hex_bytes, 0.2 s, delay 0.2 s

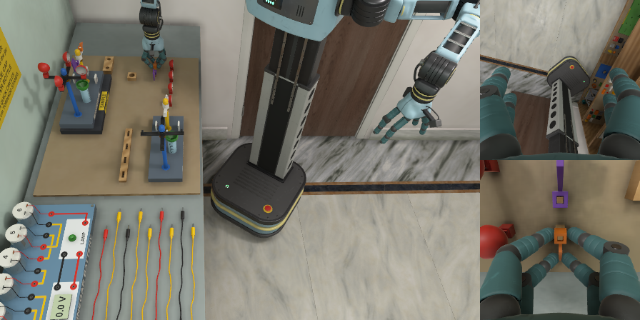R -260 1102 1340, 0 100 3, -100 0 -8, 13, tips 18 -13 131, 19 16 131, -19 9 132, -19 -9 132. L 530 815 765, 0 100 0, -95 0 -33, 112, tips 19 66 131, 19 -66 131, -19 -66 131, -19 66 131. Base. Camera 1139, 7 79 61, 100 -8 0

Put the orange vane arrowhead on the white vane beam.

7F58017D1800800800FFF80082E7E48007BB7D78007B17CA8008487CA800800800800800800000800800800800800800800800800800800800800800800
